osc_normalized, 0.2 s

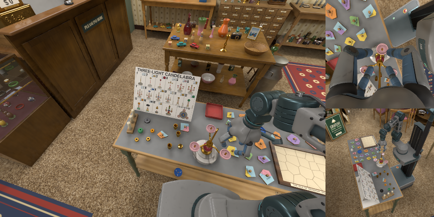R 331 -90 227, 1 0 -100, -25 97 0, 58, tips 0 -38 157, 38 0 157, 0 39 158, -39 0 157. Base. Head 8 50. Camera 15 174 788, 64 9 -77, 14 -99 0

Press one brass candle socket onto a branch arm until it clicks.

[0.175, 0.023, 0.223, 0.002, 0.002, 0.093, 0.28, 0.000, 0.000, 0.000, 0.000, 0.000, 0.000, 0.000, 0.000, 0.000, 0.000, 0.000, 0.000, 0.000, 0.000, 0.000, 0.000, 0.000]
